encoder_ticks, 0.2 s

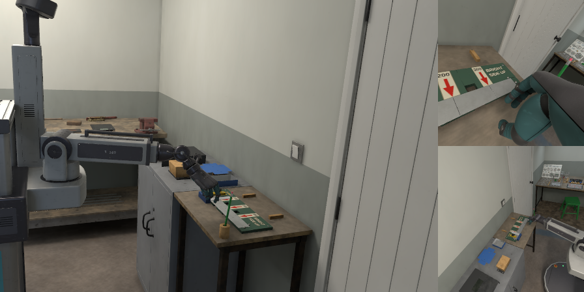R joints 17 88 9 -21 -50 54, 639 -208 93, 25 9 -96, 53 -85 6, 30, tips 15 25 122, 24 70 123, 7 70 123, -9 31 78, -18 32 69. Torso joints 688. Base. Camera -11 -1730 739, 39 89 -24, 92 -38 7
2238,3054,9,1813,1479,2661,30,15,25,122,24,70,123,7,70,123,-9,31,78,-18,32,69,688,0,0,2048

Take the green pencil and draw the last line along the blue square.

2281,3060,11,1753,1438,2823,30,15,25,122,24,70,123,7,70,123,-9,31,78,-18,32,70,688,0,0,2048
